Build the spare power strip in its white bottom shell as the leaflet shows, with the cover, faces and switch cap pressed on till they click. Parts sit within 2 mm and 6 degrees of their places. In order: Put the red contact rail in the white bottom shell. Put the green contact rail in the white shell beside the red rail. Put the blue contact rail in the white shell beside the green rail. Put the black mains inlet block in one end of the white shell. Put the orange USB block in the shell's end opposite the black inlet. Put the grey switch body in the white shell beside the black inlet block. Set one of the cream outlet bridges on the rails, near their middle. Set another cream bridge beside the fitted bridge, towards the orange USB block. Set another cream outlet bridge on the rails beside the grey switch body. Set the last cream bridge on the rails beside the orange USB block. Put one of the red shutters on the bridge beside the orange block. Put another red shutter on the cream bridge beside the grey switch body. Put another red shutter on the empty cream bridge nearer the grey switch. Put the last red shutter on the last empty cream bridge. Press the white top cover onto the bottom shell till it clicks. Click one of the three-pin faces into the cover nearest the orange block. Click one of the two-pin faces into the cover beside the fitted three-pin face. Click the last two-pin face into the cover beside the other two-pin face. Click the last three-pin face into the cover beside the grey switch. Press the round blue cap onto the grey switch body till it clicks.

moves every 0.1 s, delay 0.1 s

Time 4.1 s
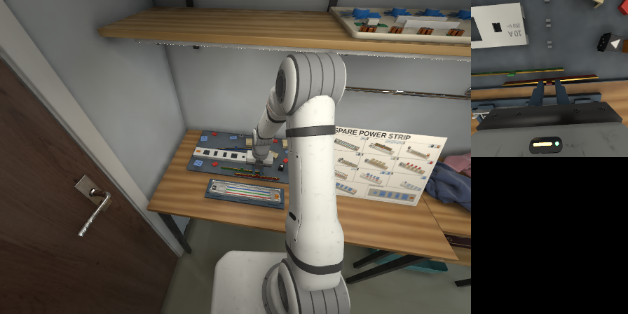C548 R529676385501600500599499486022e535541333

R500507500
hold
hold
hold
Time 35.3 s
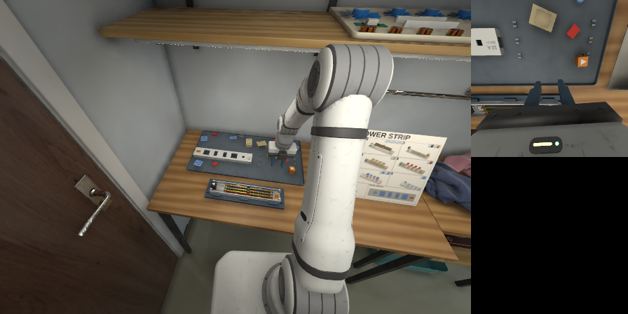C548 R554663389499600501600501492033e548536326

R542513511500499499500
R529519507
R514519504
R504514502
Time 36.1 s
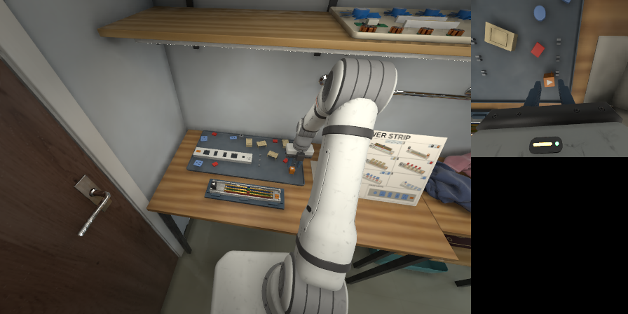C548 R573672394500600500600500493033e558543334

R500507500
R500514500
R500515500
R500511499
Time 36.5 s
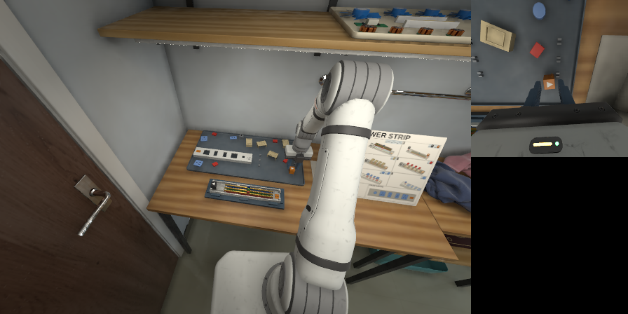C548 R573675394500600500600500493033e559544335

R500505499
R500502500
hold
R500500500500499500466
hold
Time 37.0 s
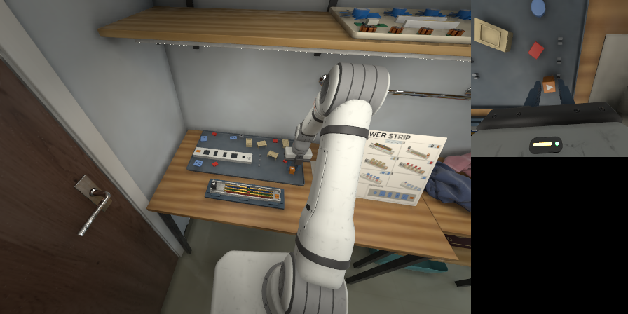C548 R573678394500600500600500493033e559546337

hold
hold
hold
hold
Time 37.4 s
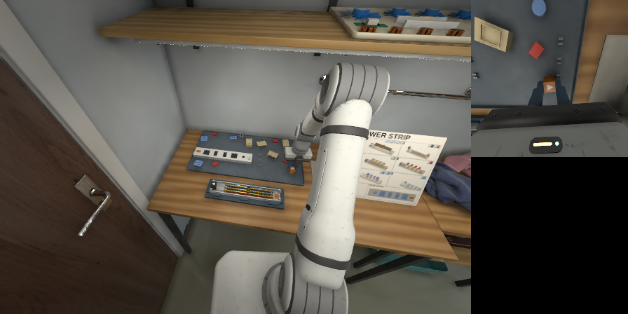C548 R573678394500600500600500494023e559546337

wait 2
R500493500
R500484500
R500473499
R498468497
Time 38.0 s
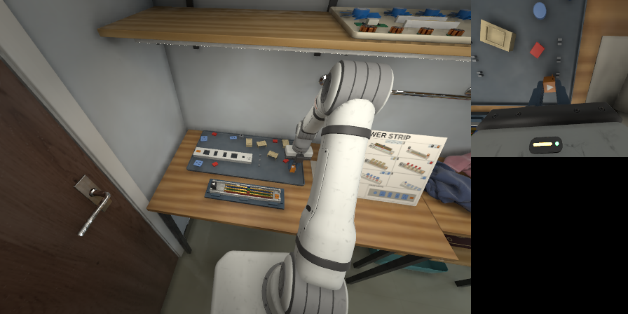C548 R573672394500600500600500494022e558543334

R494467490500501500500
R487471480499502500500
R480479469499503500500
R475488461500503500500
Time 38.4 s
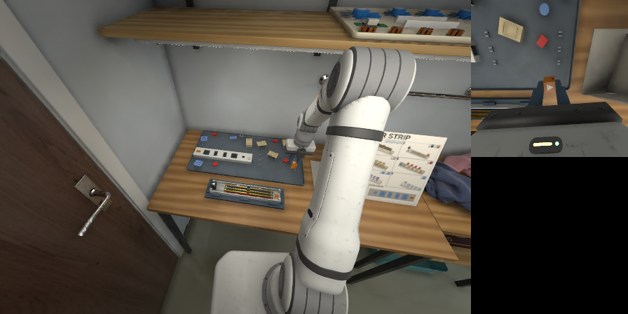C548 R570661388501600500600499492022e556536326

R472495456500503500500
R472498455500503501500
R472501456500503501500
R473504458500503500500
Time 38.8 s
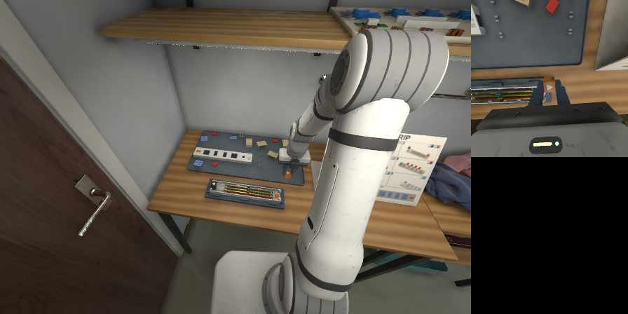C548 R558659370500600501599500488022e550528314

R478511466499502500500
R484518476499502500500
R492519487
R497515495
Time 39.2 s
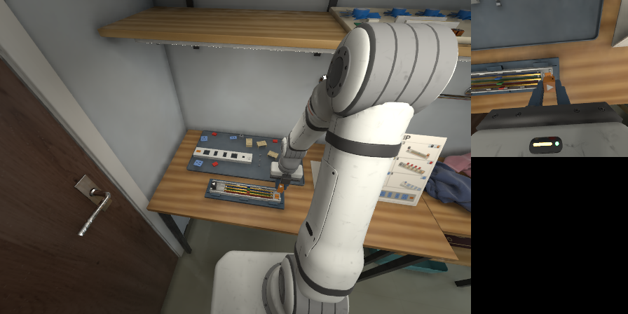C548 R550664358501600500599499485022e546525309

R500508499
R500503500
hold
hold
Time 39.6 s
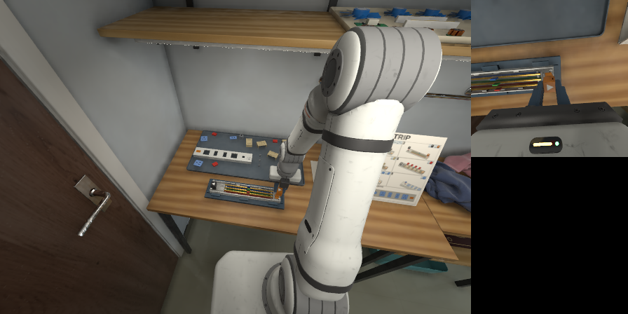C548 R550667357501600500599499485022e546527312

R500503500505500500500
R499506501509500499500
R499508499510501498500
R499507499509500499500
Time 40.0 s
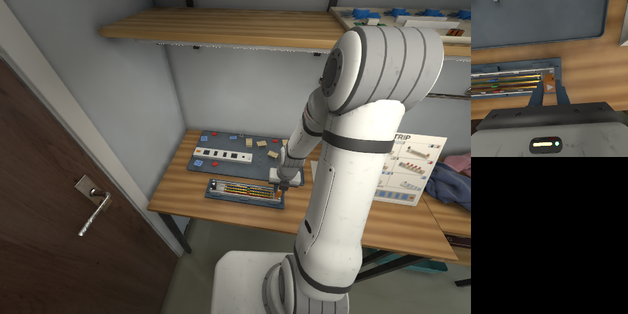C548 R549669357501600508599500484022e546527312

R499505498
R500502497501500500500
R500501499496500500500
R501502500493500501500
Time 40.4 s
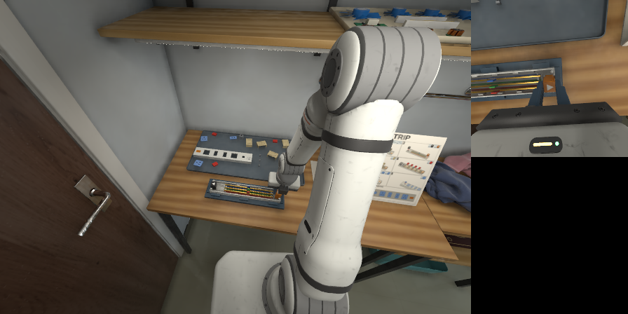C548 R549671356502599514599500484022e545527312

R501503502491500502500
R501503502491500502500
R501503502494500501500
R501504501
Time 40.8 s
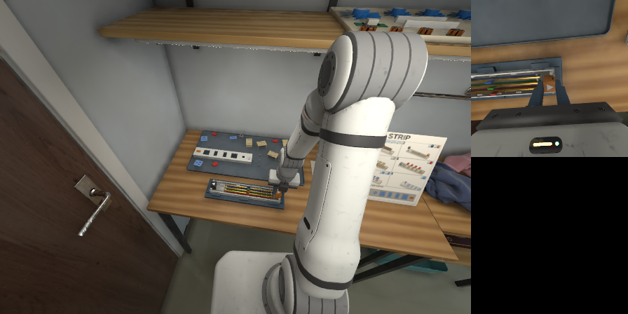C548 R550672357500600501599500484022e546529317

R500506500
R499506500
hold
hold
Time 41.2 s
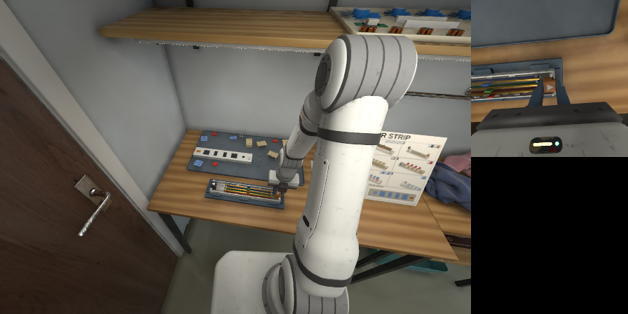C548 R549674357500600501599500484022e546530319

R500501500500500500510
R500500500500500500508
hold
hold
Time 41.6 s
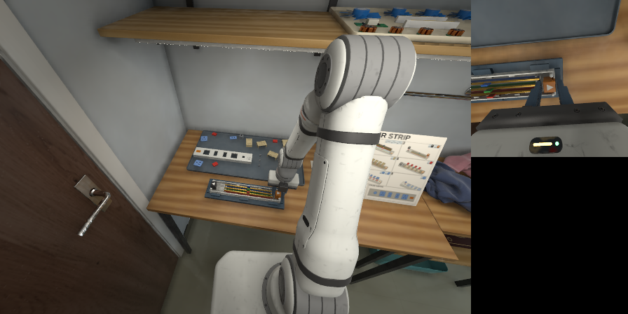C548 R549674357500600501599500484030e546530319

R500499500
R500493500
R499485501
R497478508501498500500
R493476519503496500500
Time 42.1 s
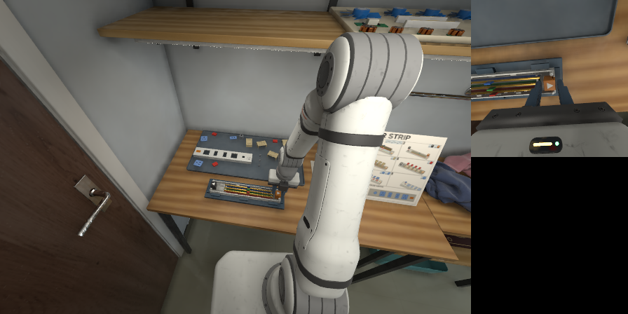C548 R549670358500600501599500485030e546528314

R488481534505493499500
R484489545506491499500
R482496552506489500500
R481499554507489500500
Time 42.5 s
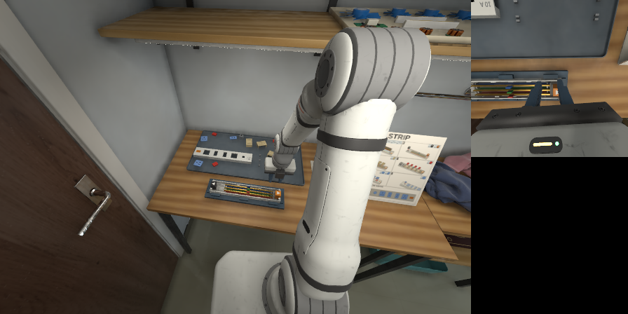C548 R545664370501600507600500493030e543528314

R480500554508489500500
R480500554508489501500
R480500554508488501500
R480499554508488501500
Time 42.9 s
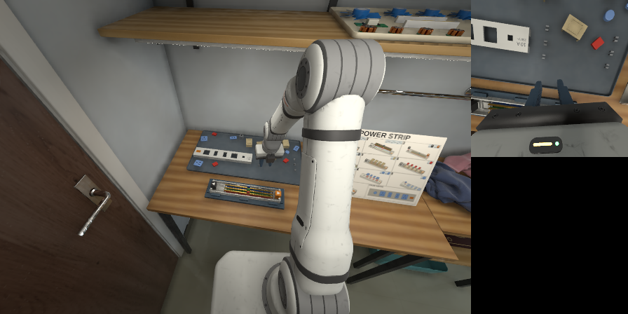C548 R537663392498599517600500509030e540533323

R479499554509488502500
R480499554508489502500
R480500554508489502500
R479499554508489503500
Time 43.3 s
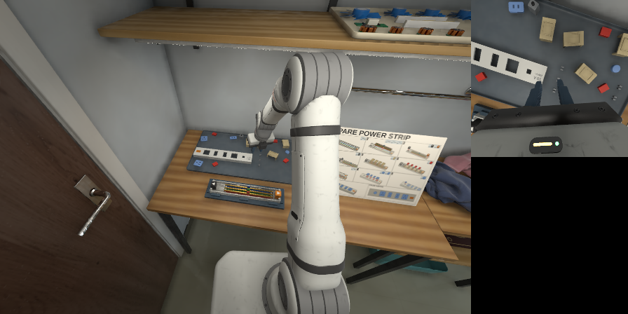C548 R528663414493596526597500526030e537541333

R479499554508488503500
R480499553508488503500
R479500553507489504500
R479502551507489504500
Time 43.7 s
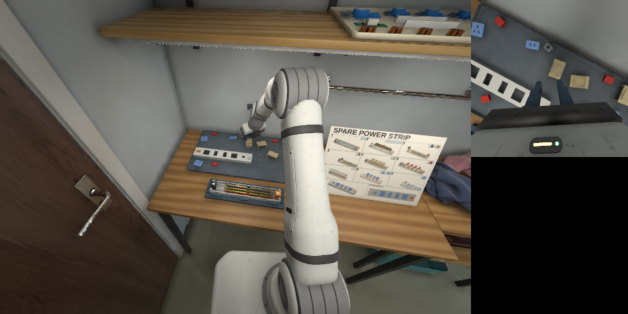C548 R520663436485593534591500542030e535551343

R483509544506490503500
R487516533505493503500
R493518520503496502500
R497515508502498501500
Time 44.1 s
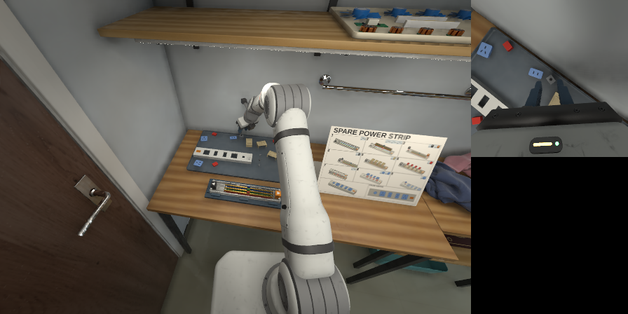C548 R512666454476589538584500553030e534565353

R500508502
hold
hold
R500500499
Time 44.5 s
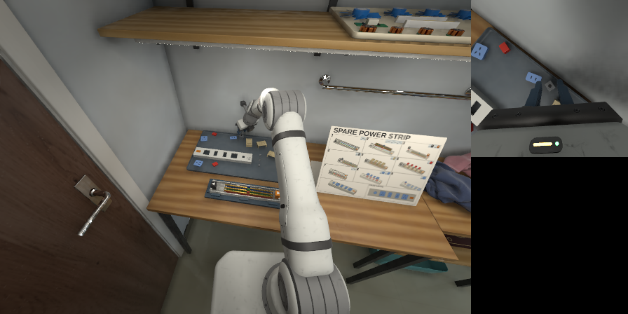C548 R511670457474588539583500555030e534569355

hold
R500500500500502500500
R500499501500505500500
R500499500499508499500
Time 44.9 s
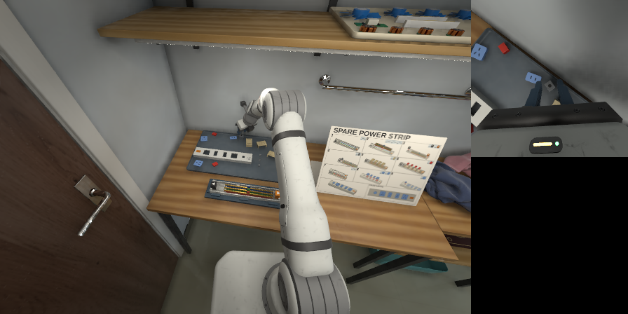C548 R511671457475588540585500553030e534568355

R500499500498511499500
R500500501498514499500
R501500501497516499500
R501500500497518498500
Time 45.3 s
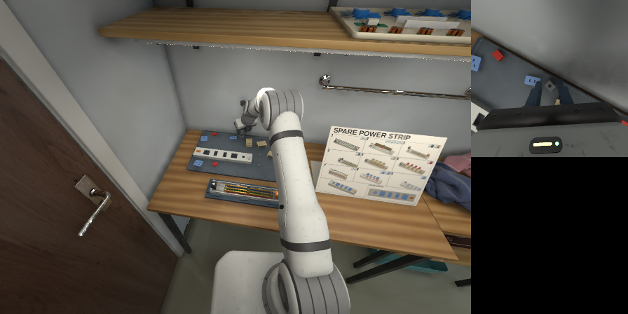C548 R511670457483590541592500538030e532568355

R501500500497518498500
R500500500497518499500
R500500500496518500500
R501500499496519500500
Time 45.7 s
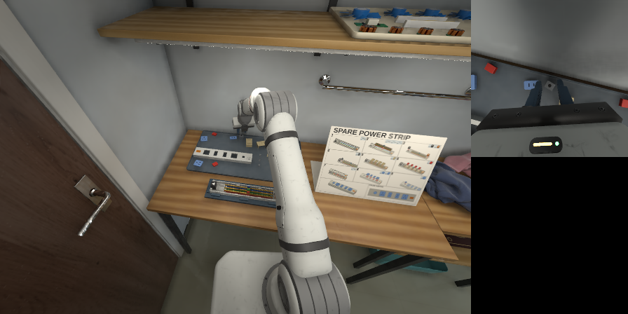C548 R512670457495592540599500514030e528569355

R501501499497519500500
R500501499497518500500
R500500499496518500500
R500499500496518500500
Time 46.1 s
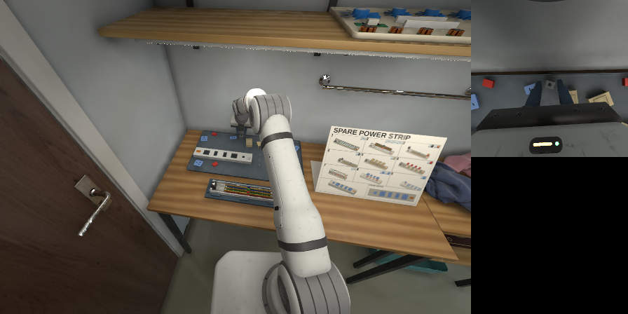C548 R512671457505593535599500487030e525571355

R500500499497518501500
R500501499498516501500
R500500499498513501500
R500500499498509501500
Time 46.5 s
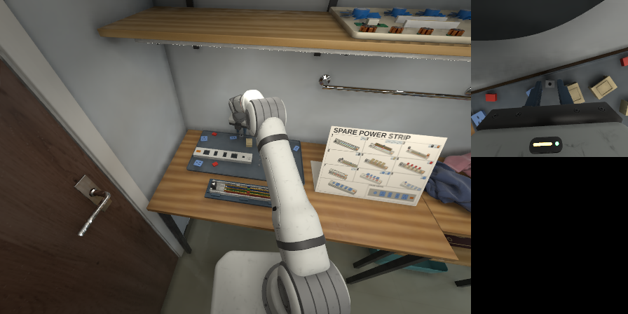C548 R512671457512595529593500464030e523575357

R500500499499506500500
R500500500499503500500
hold
hold
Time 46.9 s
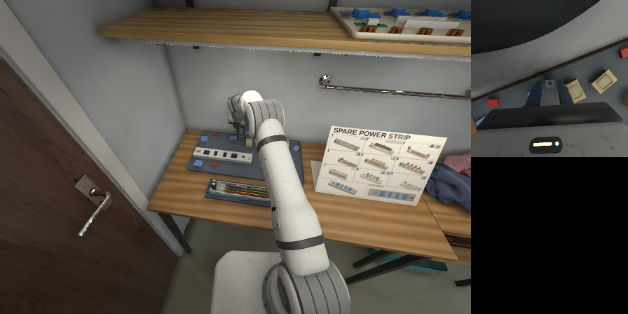C548 R512671456513596527590500456030e523577358

R500499500
hold
hold
R500505499
R500511499
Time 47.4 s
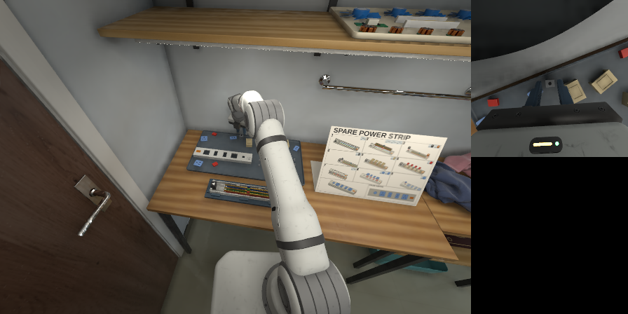C548 R512671456513596527590500457030e523577358

R500515499
R500515499
R500512499
R500508500
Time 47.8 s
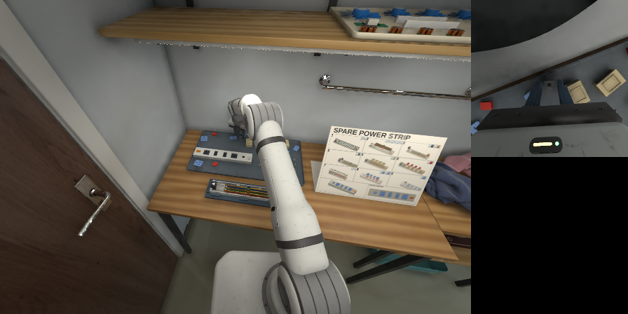C548 R512677456513596526590500457030e522579359

hold
hold
R500500500501500500469
hold
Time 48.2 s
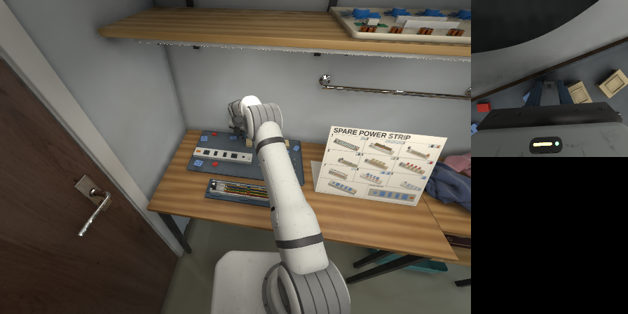C548 R512678456513595527590500457030e522580359

hold
hold
hold
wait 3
R500491500
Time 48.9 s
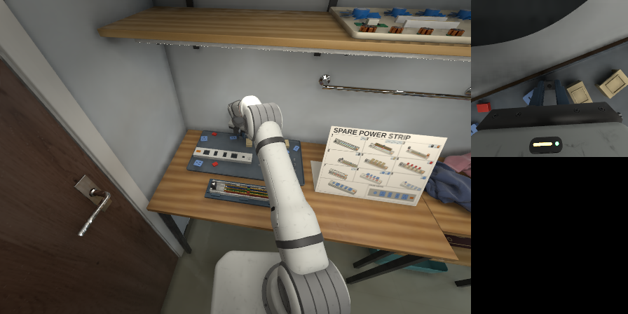C548 R512678456513595527590500457021e522580359

R500482500
R500470498
R499464495499501500500
R496465485499506500500
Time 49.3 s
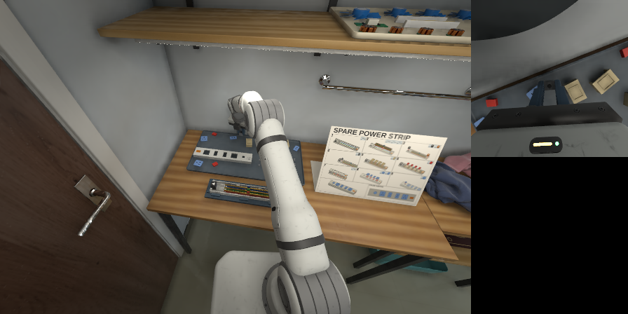C548 R512670456513595527590500457021e522577357

R493472474500511500500
R490483463500516500500
R488491456500518500500
R487498453500520499500
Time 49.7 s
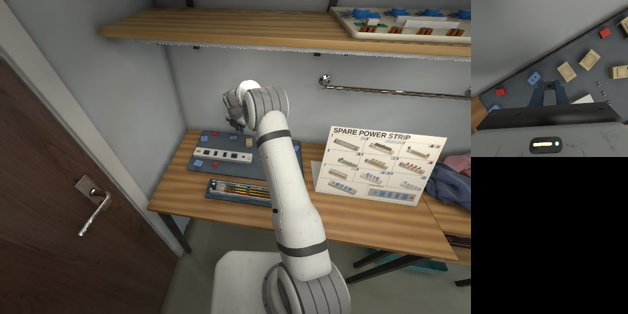C548 R509660444517595525581501442021e521564350

R487499452499520499500
R488500452499520500500
R487500453499520500500
R487500453500520500500
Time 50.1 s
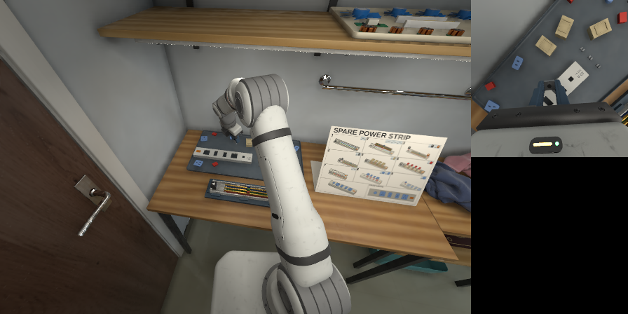C548 R504660425524595519562501421021e517553341

R486499452500520500500
R487499452500520500500
R487500452499520500500
R487501452499520500500
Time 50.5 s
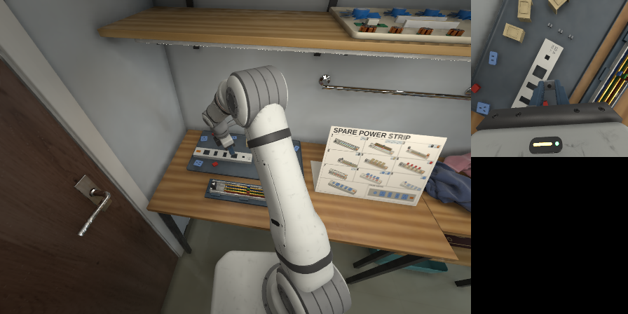C548 R498660405528595512537501407021e513546333

R486500452499520500500
R486499452500520500500
R486500452500520500500
R487502454499519500500
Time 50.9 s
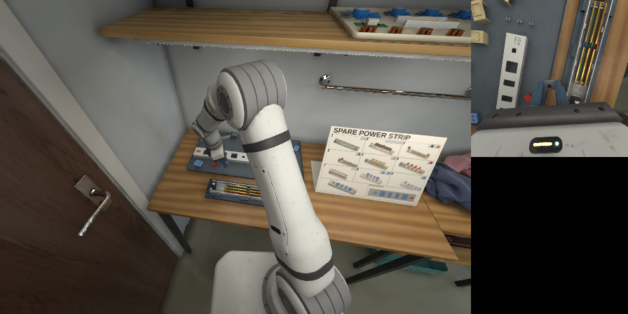C548 R493660385531595504509501400021e510541325

R488505457499518500500
R490514467499514500500
R493522477500510500500
R496524489
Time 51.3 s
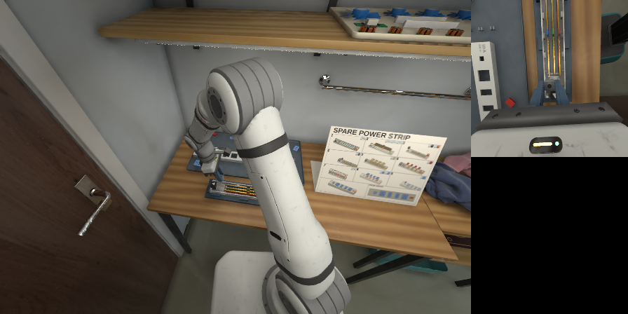C548 R488664369531595497487501401021e506539320

R499518496
R500510499
hold
hold
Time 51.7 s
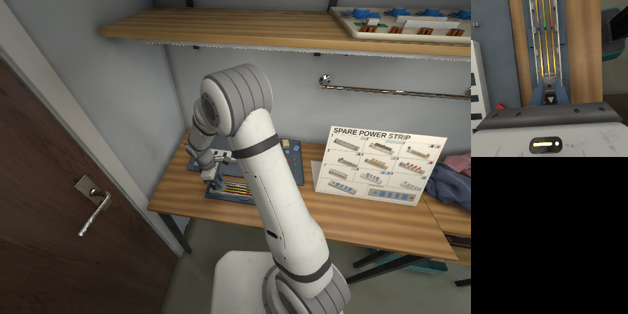C548 R487670367531595496484501401021e503542322

hold
R500503500504500504500
R499506500508500507500
R500507500509500507500
R500507499507500505500
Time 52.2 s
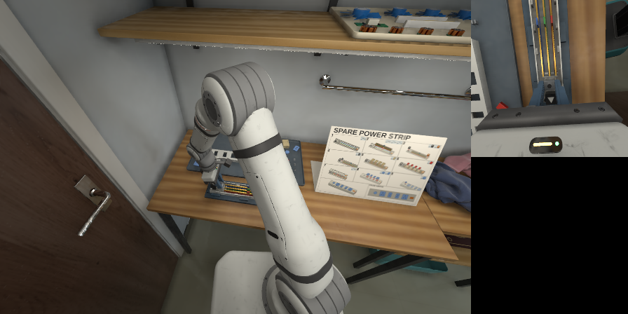C548 R487672367526597501484505401021e504541321

R501505498504500503500
R502502497501500501500
R502500498497500498500
R500501500493500495500
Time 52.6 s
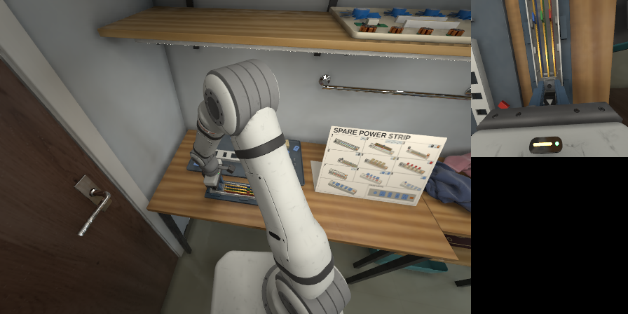C548 R488674367521597507483511402021e505540320

R499503501492500494500
R499504502492500494500
R499503501
R499502501498500499500
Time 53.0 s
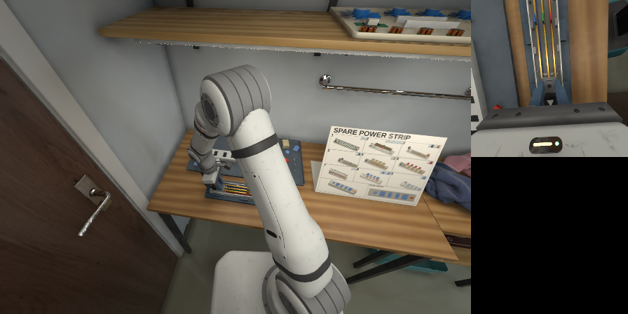C548 R487675367528596498484502401021e503543323

R500501500
hold
hold
R500501500500500500510
R500501500500500500507
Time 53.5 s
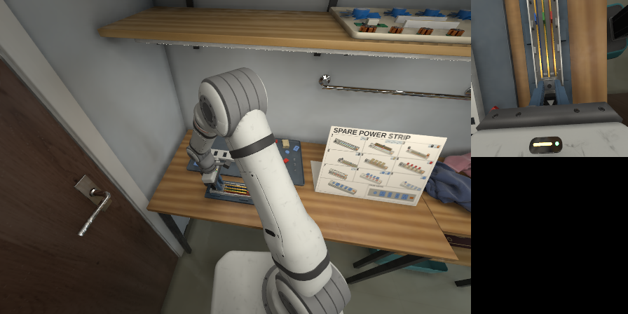C548 R487675367529595496484501401021e502544324

hold
hold
R500495500
R500487500
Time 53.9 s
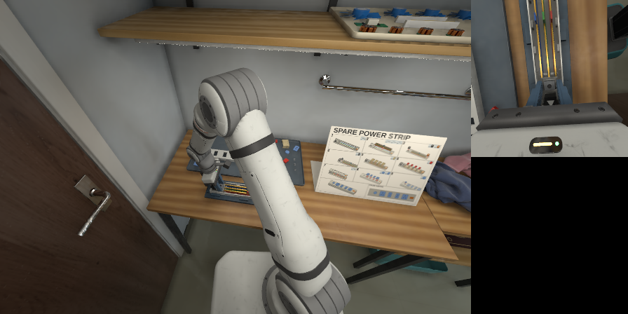C548 R487675367529595496484501401028e502544324

R502478504
R506472512500499501500
R511475525500499503500
R518484538500498505500
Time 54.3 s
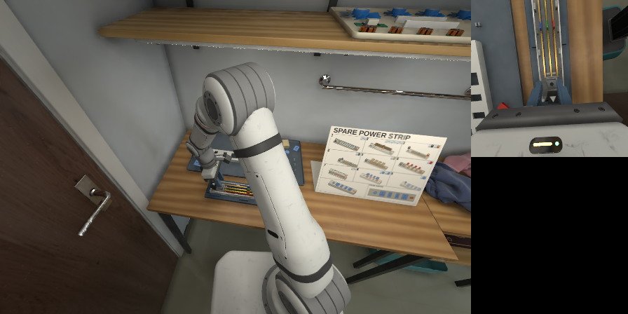C548 R488668369529596496484501401028e505541322

R523493548500498505533
R525498552501498505500
R525500553501497506500
R525500553501497506500
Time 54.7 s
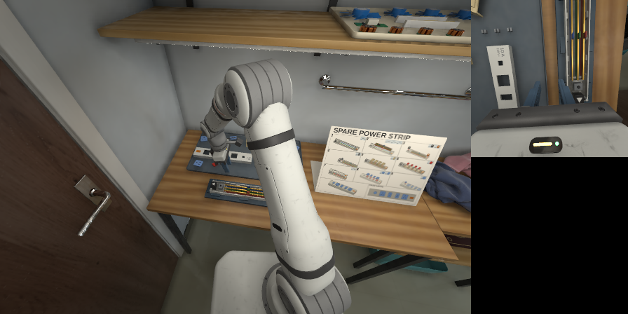C548 R497663387522597497487500401039e513542328

R525500553501497506500
R525501553502498506500
R525500553502498506500
R525500553501497506500
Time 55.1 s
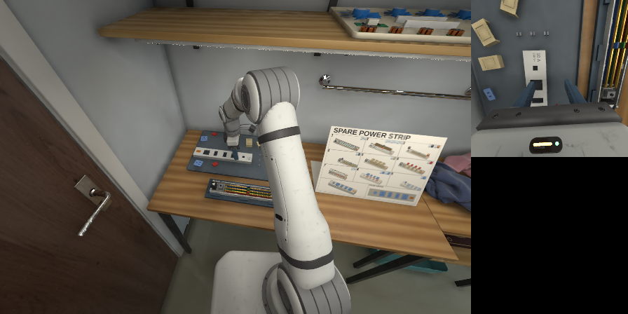C548 R507663409514599498491500400061e521549339

R524500553501497506500
R524501553501497506500
R523506548501498505500
R519514540501498504500
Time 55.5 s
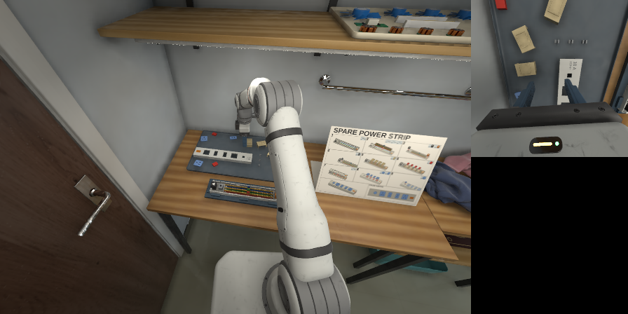C548 R517663431505600499495500400061e528561350

R512519527501499503500
R506519514
R502513505
R500506501
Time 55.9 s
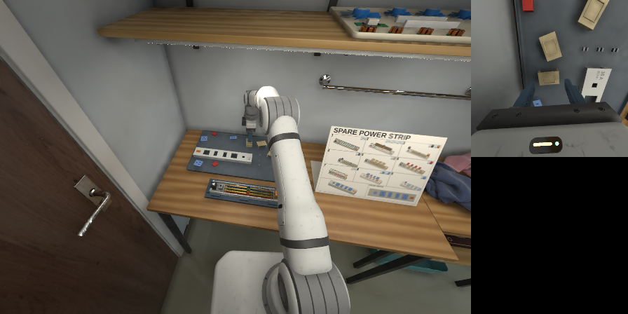C548 R523671443501600500496500400061e532576359

hold
hold
hold
hold
R500505499500499501500
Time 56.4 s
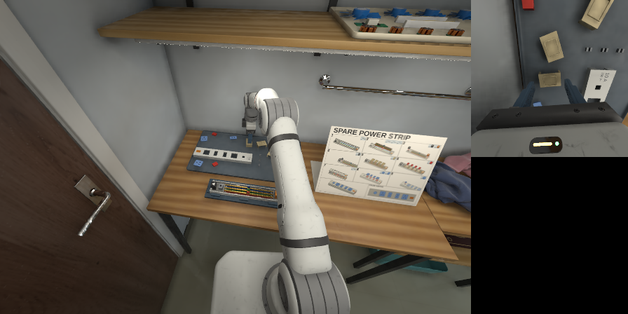C548 R523672444501600500496500400061e532576359

R500510499
R500514499
R500513500
R500510500
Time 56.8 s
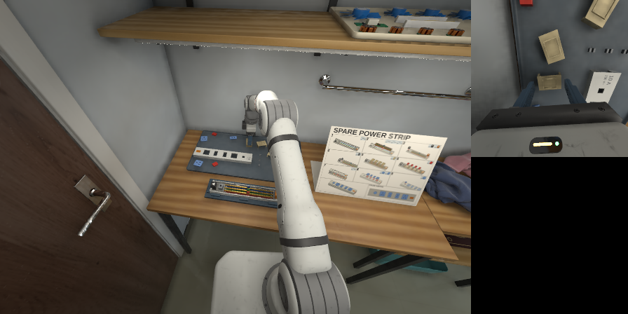C548 R523677443500600500497500400061e532578360

R500507500
hold
hold
R500499500500500500460
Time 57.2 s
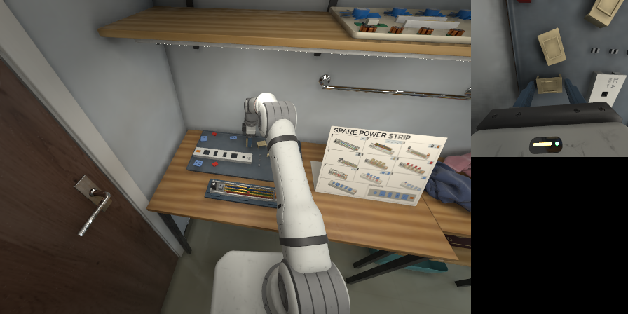C548 R523679443500600500497500400061e532579360

R500500500500500500460
R500500500500500500460
R500500500500500500460
R500499500500500500490
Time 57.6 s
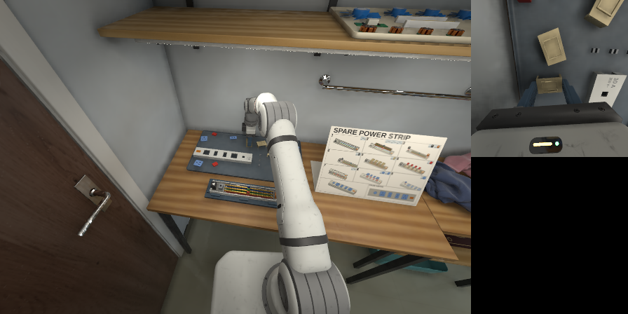C548 R523679444500600500497500400050e532579360

R500499500500500500490
R500499500500500500490
hold
hold
R500500499
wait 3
R500492500
